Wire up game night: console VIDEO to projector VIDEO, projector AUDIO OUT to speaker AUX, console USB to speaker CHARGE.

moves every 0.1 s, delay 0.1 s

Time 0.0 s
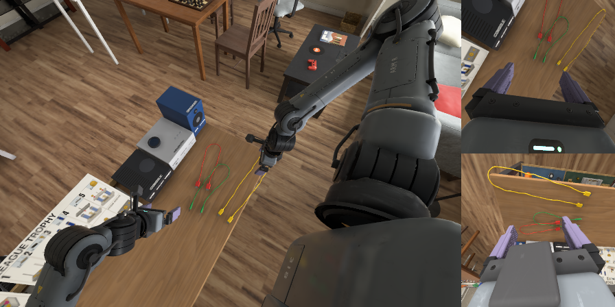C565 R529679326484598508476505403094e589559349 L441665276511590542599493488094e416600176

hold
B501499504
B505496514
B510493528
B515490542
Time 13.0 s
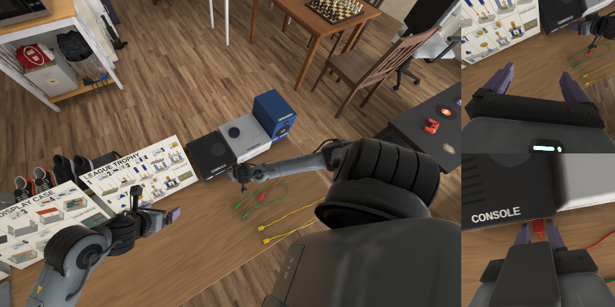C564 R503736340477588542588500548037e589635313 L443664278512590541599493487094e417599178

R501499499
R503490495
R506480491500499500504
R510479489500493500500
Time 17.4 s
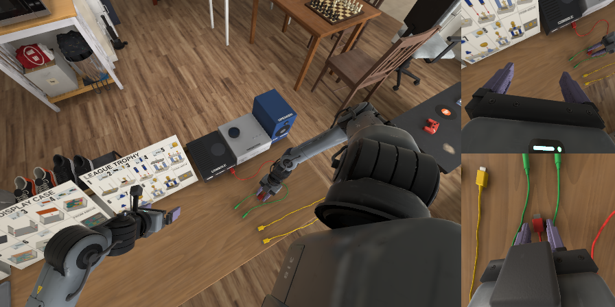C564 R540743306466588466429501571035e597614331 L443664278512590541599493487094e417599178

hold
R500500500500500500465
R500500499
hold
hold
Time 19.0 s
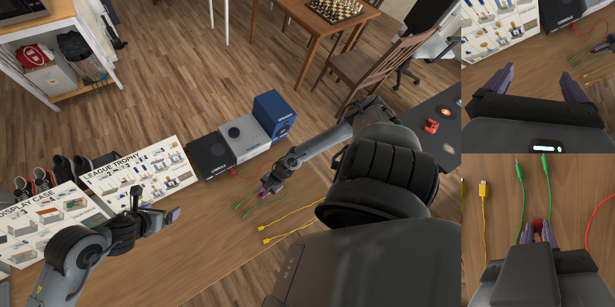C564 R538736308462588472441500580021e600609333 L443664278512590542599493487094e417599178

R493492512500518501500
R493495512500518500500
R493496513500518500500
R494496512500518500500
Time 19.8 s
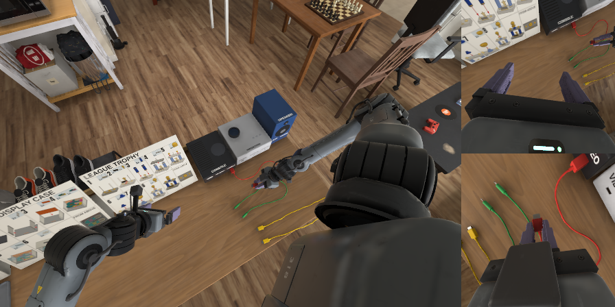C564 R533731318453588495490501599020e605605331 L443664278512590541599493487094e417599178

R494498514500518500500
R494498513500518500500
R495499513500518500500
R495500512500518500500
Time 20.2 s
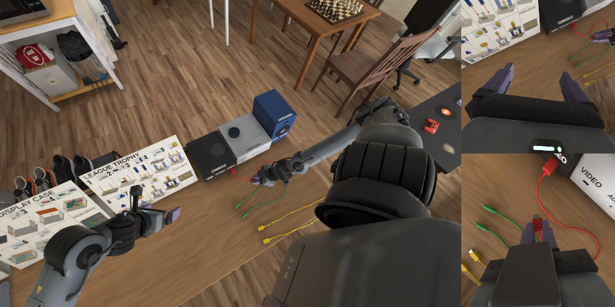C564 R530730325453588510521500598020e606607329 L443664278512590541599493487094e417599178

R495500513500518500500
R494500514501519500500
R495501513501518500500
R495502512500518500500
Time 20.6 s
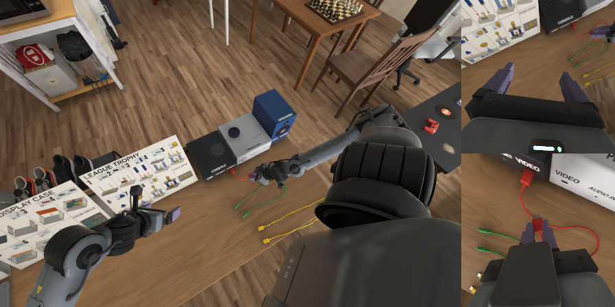C564 R528730331458588523548500588020e607610326 L443664278512590541599493487094e417599178

R495502514500518500500
R495502514500518500500
R495503514500518500500
R494504516500518500500
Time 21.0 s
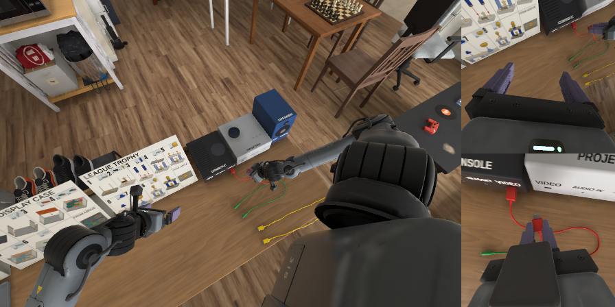C564 R526731337466588533570500571020e607616322 L443664278512590541599493487094e417599178

R493506517500518499500
R491509519500515499500
R491512519500512500500
R492508516500507500500e488511498
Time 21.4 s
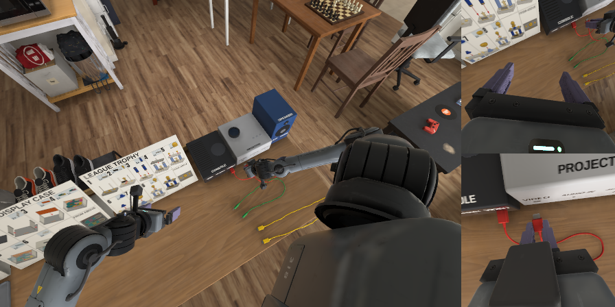C564 R523735345476588541586500552020e603624317 L443664278512590541599493487094e417599178

R494503511e492504503
hold
R500500501
hold
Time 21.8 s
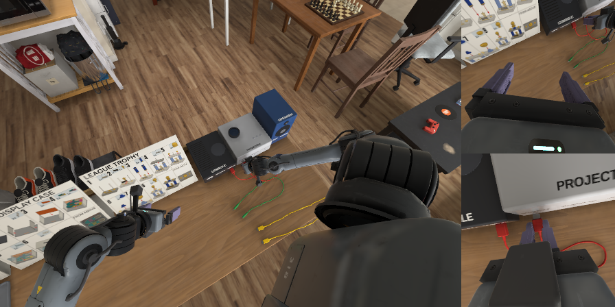C564 R521736349477588541588500548020e599627316 L443664278512590541599493487094e417599178

hold
R500500501
R499500502501501500500
R498500504
R497500505
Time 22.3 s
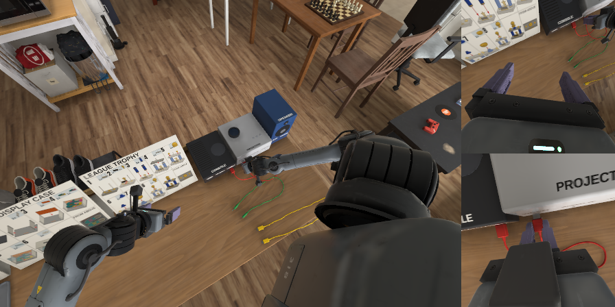C564 R520736349478588542588500547020e599627316 L443664278512590541599493487094e417599178

R497499505
R496498506500500501500
R496498508
R495498509
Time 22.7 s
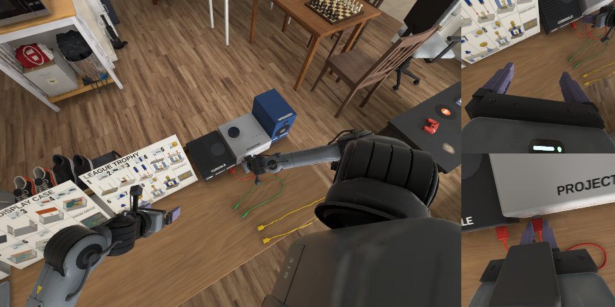C564 R520736350478588541588500548020e598627317 L443664278512590541599493487094e417599178

R494497511
R493497513
R492497515
R492496515
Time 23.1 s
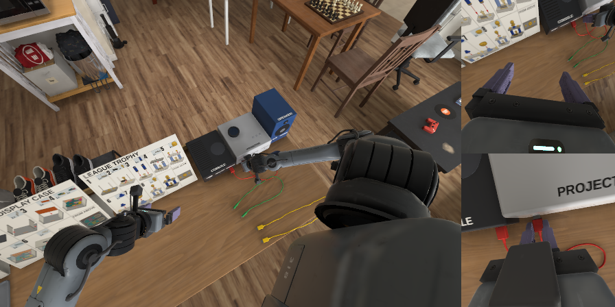C564 R520737351478589540588500548020e598627317 L443664277512590541599493487094e416599178

hold
hold
R494496511
R497497506
R499497501
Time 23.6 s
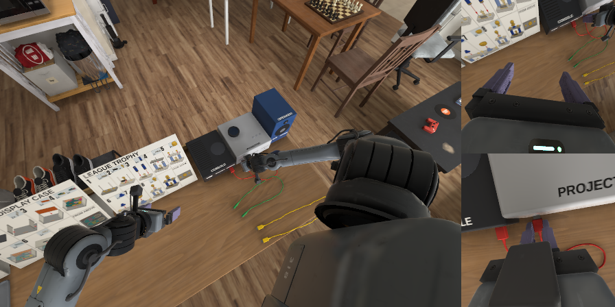C564 R520737351479589540588500548020e598627317 L443664277512590541599493487094e416599178

R502498497
R502498495498500499500
R502498496495500497500
R501499498492500496500
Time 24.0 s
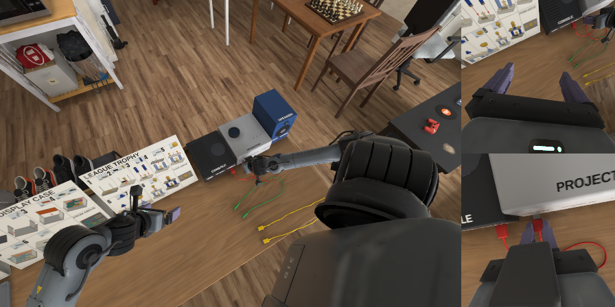C564 R520736349478589540588500547020e599627316 L443664278512590541599493487094e417599178

R501499498491500495500
R501498499492500495500
R501499499494500497500
R501500499
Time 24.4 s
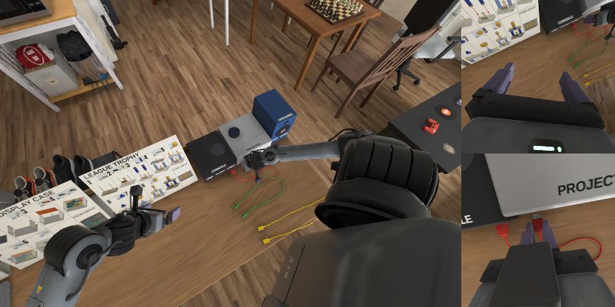C564 R521736348483594531588500547020e598627317 L443664278512590541599493487094e417599178

R500500500499500499500
hold
hold
hold
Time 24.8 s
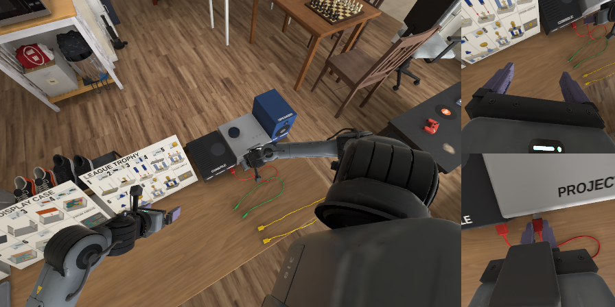C564 R521735348486595527588500547020e597628317 L443664278512590541599493487094e417599178

hold
R499499501
R498499503
R498499505
R498500505
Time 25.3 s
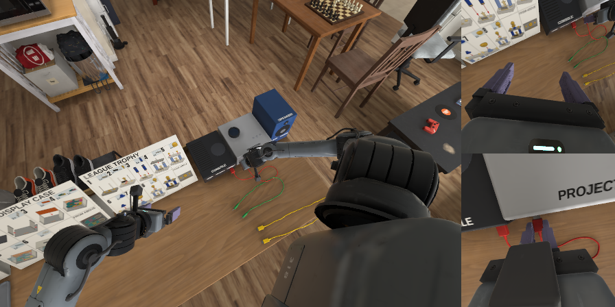C564 R520735349486595527588500547020e597628318 L443664278512590541599493487094e417599178

R498500504
R497499504
R497499505
R497499506
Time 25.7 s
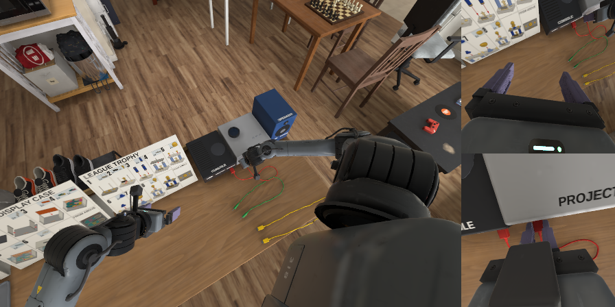C564 R520735350486595527588500548020e596628318 L443664278512590541599493487094e417599178

R496499508
R495498509
R495498510
R494498511
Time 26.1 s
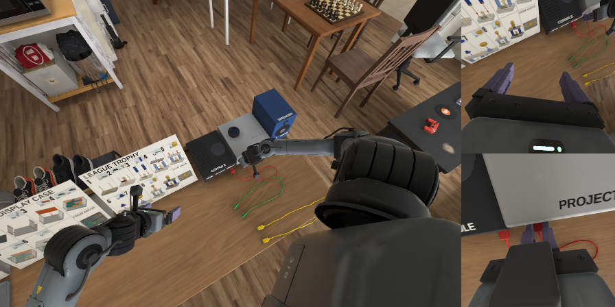C564 R520735351486596526588500548020e595628318 L443664277512590541599493487094e417599178

hold
hold
hold
hold
R498499504e500497503
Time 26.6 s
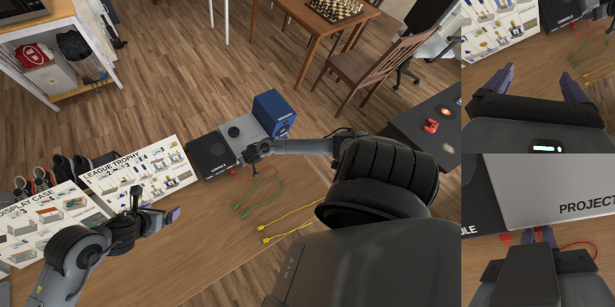C564 R519735352486596526588500548020e594628319 L443664277512590541599493487094e417599178

R499499501502500501517
R500499501501500501500
hold
hold
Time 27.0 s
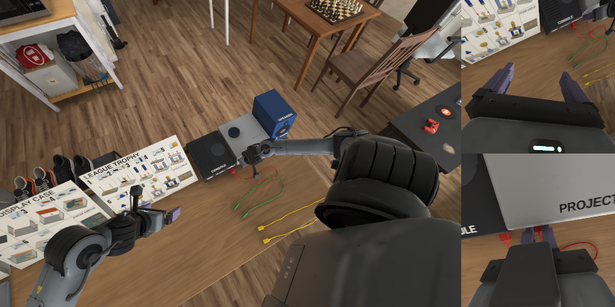C564 R519735352486595527588500548020e595628319 L443664278512590541599493487094e417599178

R500501499
hold
R500498499
R502488497
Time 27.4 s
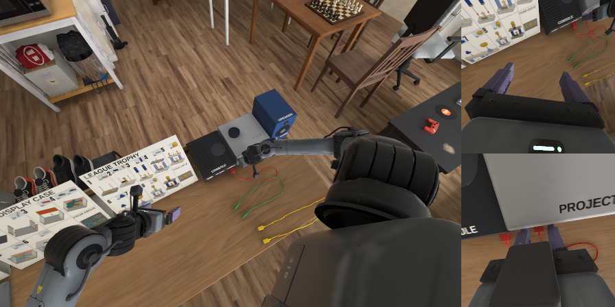C564 R519735352485595527588500548037e595628319 L443664278512590541599493487094e417599178

R503480494500499500494
R502479489501493500500
R499482484501486501500
R498489482500483501500
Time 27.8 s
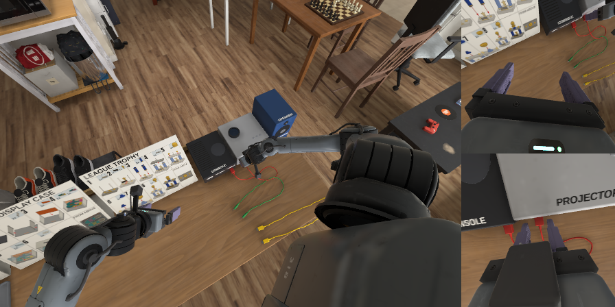C564 R520728349484595527586500551037e599624320 L443664278512590542599493487094e417599178

R497495483500483501500
R496498483501482501500
R496499483501482501500
R496499483500482501500
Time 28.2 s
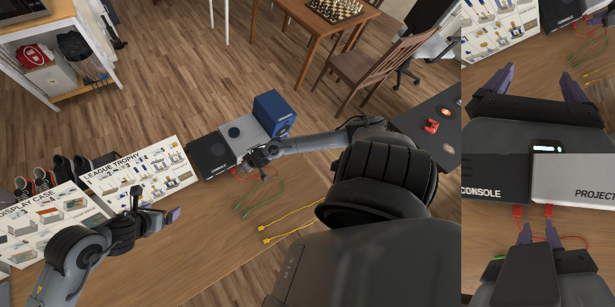C564 R519725342477595523572501570031e602618324 L443664278512590541599493487094e417599178

R496499484500482501500
R496499484500482501500
R497500484501482501500
R497500484501482501500
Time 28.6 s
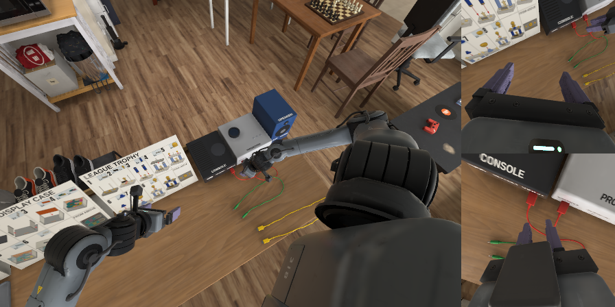C564 R517724335470594516549501587031e602615326 L443664278512590541599493487094e417599178

R497500482500483501500
R497499483500483501500
R497500483500482501500
R497500484500482502500
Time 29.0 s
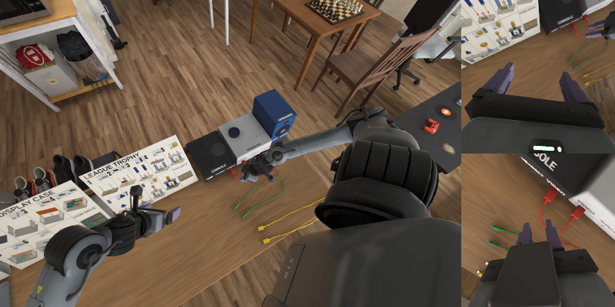C564 R515724327465593508524500597031e602614328 L443664278512590541599493487094e417599178

R497501483500482502500
R498501483500482501500
R498501484499482501500
R498501484499482501500
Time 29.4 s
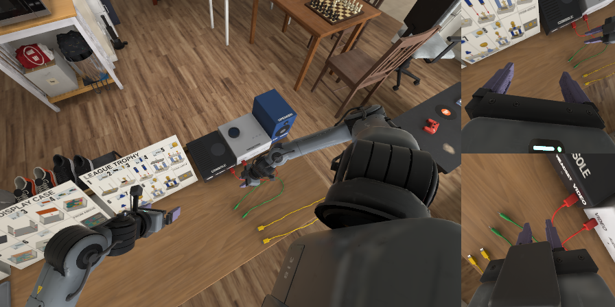C564 R514724319462593497493500600031e601613329 L443664278512590541599493487094e417599178

R498501484500483501500
R498501483500482501500
R498502483499482501500
R498502483499482501500
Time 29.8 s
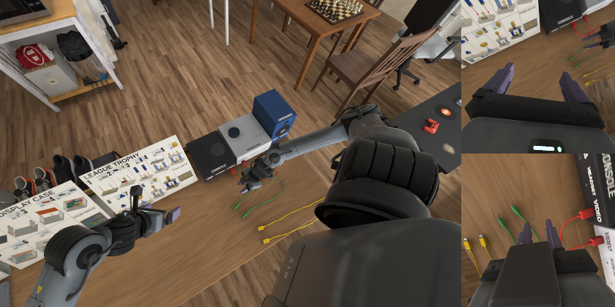C564 R513725312463592486465500594031e598614330 L443664278512590541599493487094e417599178

R499502483499482501500
R499502484499483501500
R498502485500483501500
R499503484500483501500
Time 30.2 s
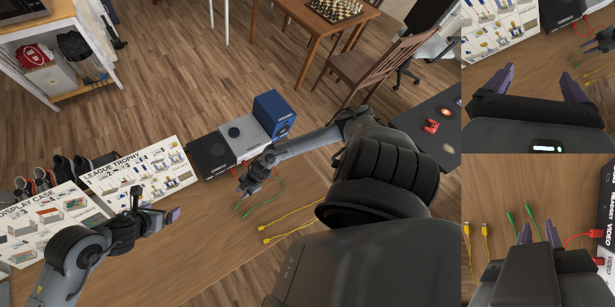C564 R512726305466591477444500583031e595617331 L443664278512590541599493487094e417599178

R499504486500486501500
R498507489499490500500
R497509492499494500500
R497506496500498500500
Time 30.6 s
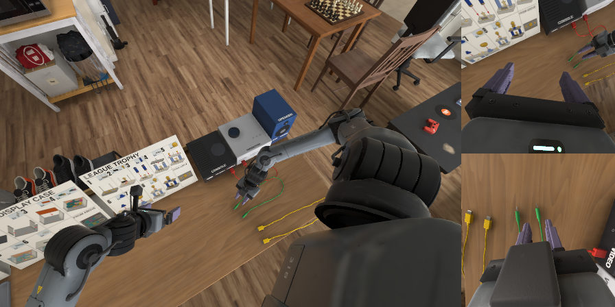C564 R512727299471591469426500568031e591620330 L443664278512590541599493487094e417599178

hold
hold
hold
hold
R498511498500500500494
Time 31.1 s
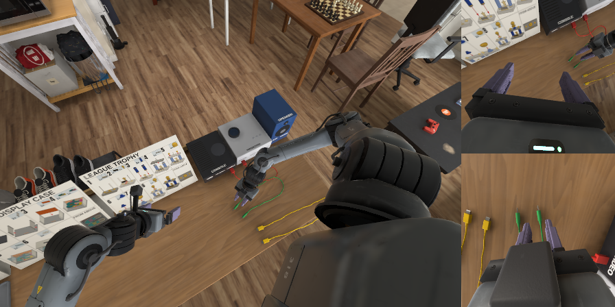C564 R511730297473591468424500565031e590622329 L443664278512590541599493487094e417599178

R495522496
R493525493500501500500
R494524494
R495520496
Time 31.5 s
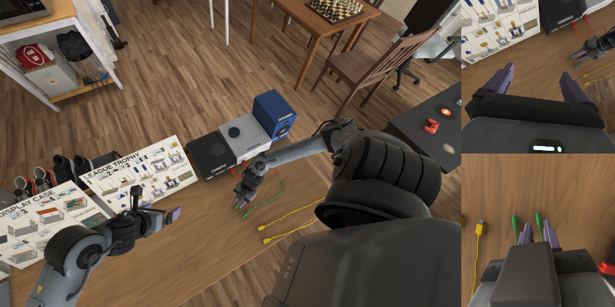C564 R509737296472591468424500565025e587627326 L443664278512590541599493487094e417599178

R496515496
hold
R500502499
hold
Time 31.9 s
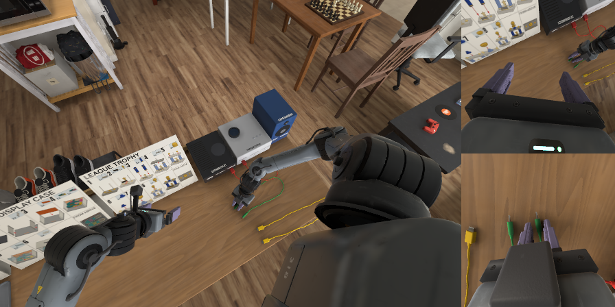C564 R507744294472591468425500566025e583631322 L443664278512590541599493487094e417599178

R500500500500500500475
hold
hold
hold
hold
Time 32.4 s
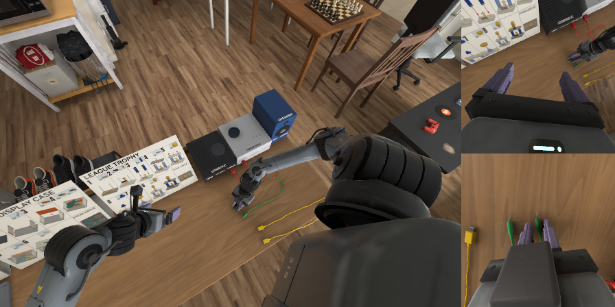C564 R507744294472591468425500566025e583631322 L443664278512590541599493487094e417599178

hold
hold
hold
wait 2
R500488502500504500500
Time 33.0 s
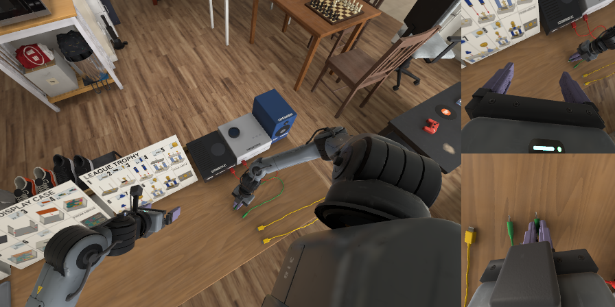C564 R507744294472591468425500566009e583631322 L443664278512590541599493487094e417599178

R502477504500508500500
R508478510500513500500
R512484516500517500500
R515490520500518500500
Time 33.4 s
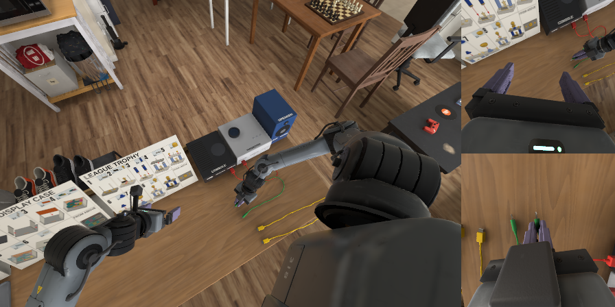C564 R510736297468591473436500577009e589627325 L443664278512590542599493487094e417599178

R517494523500519501500
R518496523500519501500
R518496523500519500500
R517496524500519500500e514484504
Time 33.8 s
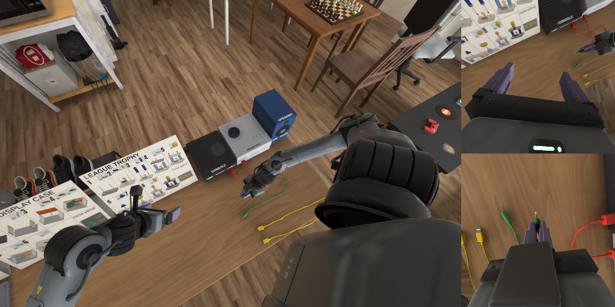C564 R517733307461591483460500592009e599619326 L443664278512590541599493487094e417599178

R518497524500519500500
R519497524500519500500
R519497523500519500500
R519498523500518500500
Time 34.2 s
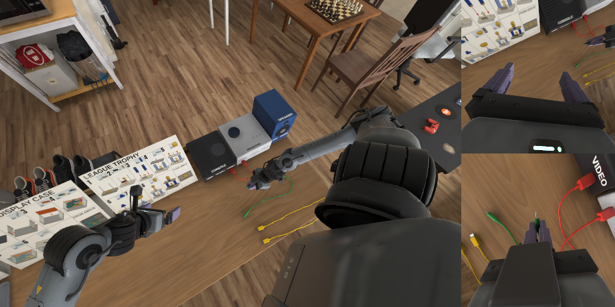C564 R525731318458591495489500599009e605612327 L443664278512590541599493487094e417599178

R519498524501518500500
R519498525501519500500
R520499524500519500500
R520500524500519500500
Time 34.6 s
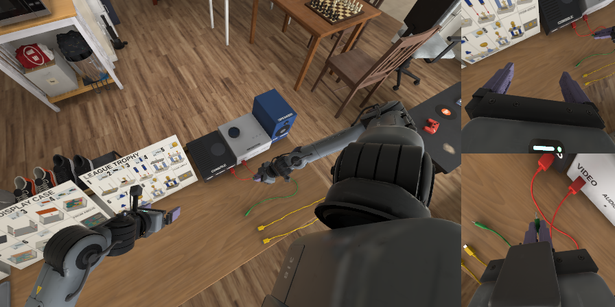C564 R534730328458591507518500598009e609607326 L443664278512590541599493487094e417599178

R520500524500519500500
R521501524500519500500
R521501525500519500500
R520502524501519500500
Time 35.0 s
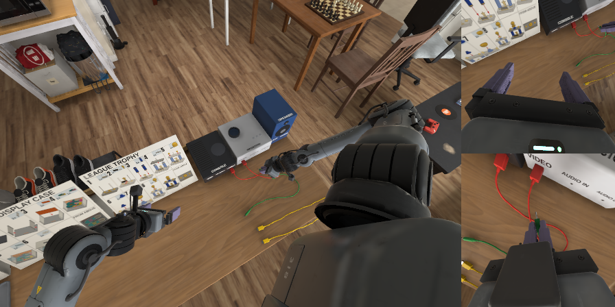C564 R543730339462591519546501589009e613604325 L443664278512590541599493487094e417599178

R521502524501519499500
R521502524500519500500
R520502525500519500500
R518504525500518500500e500503497
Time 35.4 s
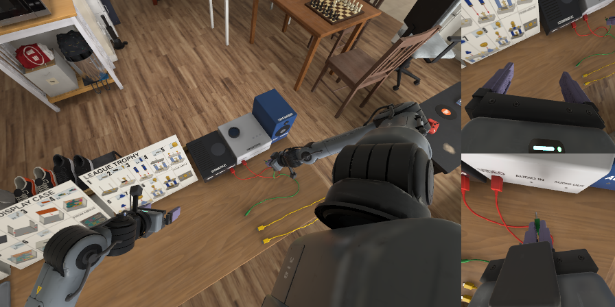C564 R553731350469591529570500572009e615604323 L443664278512590541599493487094e417599178

R513506526500518500500
R503510526500516500500
R495513522500513499500
R492509517500507499500
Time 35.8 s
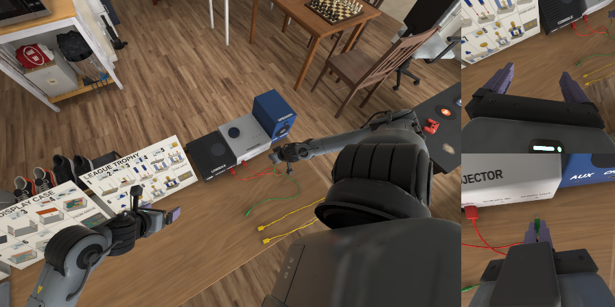C564 R556735361478591536586500552009e614608320 L443664278512590541599493487094e417599178

R494503512500503500500
R498501506
hold
hold
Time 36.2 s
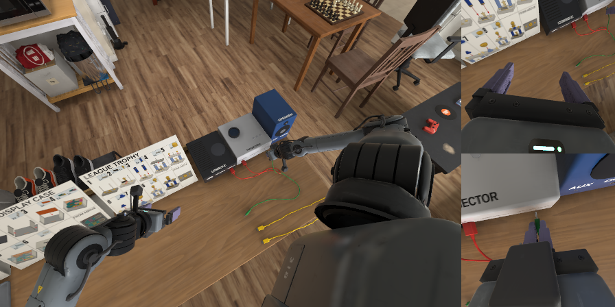C564 R554737366480591537588500547009e611613320 L443664278512590541599493487094e417599178

hold
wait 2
R499499502
R498499504500499499500
R497499505
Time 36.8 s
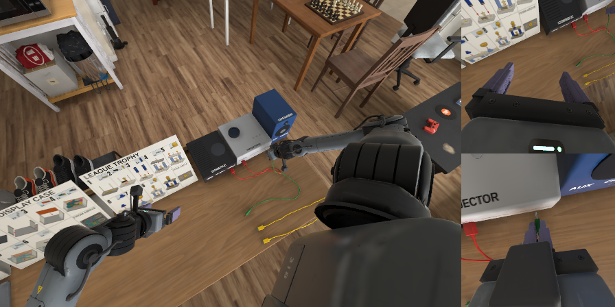C564 R554737366480591537588500548009e611613320 L443664278512590541599493487094e417599178

R498500504
R498499504
R497499505
R497499505
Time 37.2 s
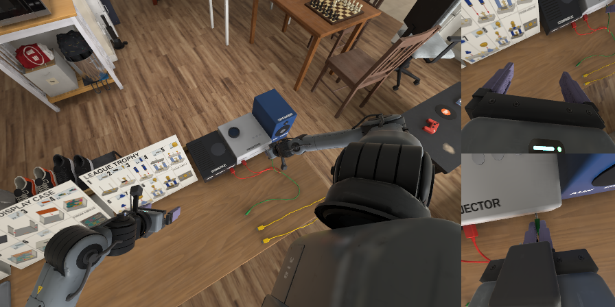C564 R553737367480591536588500548009e610613321 L443664278512590541599493487094e417599178

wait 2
R497498504
R497498506
R496498508
R495498508
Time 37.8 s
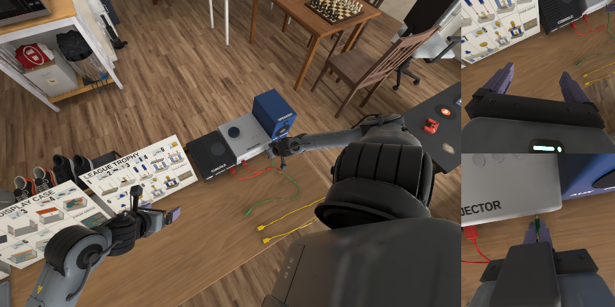C564 R553737368481591536588500548009e610613321 L443664278512590541599493487094e417599178

R495498508
R494498510
R493497511
R493496513
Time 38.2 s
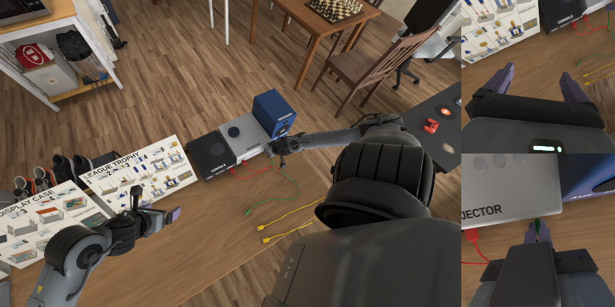C564 R553737369481592535588500548009e609614322 L443664277512590541599493487094e417599178

R492496513
hold
hold
hold
